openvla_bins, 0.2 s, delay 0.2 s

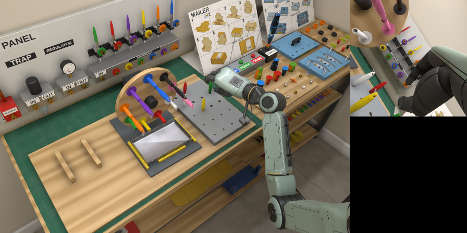R 146 -121 1147, -32 -3 95, -69 -67 -26, 16, tips 19 32 149, 20 81 150, 8 52 89, -14 49 79. Base. Camera 1732, 3 -67 -74

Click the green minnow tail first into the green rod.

131 119 147 90 145 133 35 128 128 128 128 128 128 128 128 128 128 128 128 128 128 128
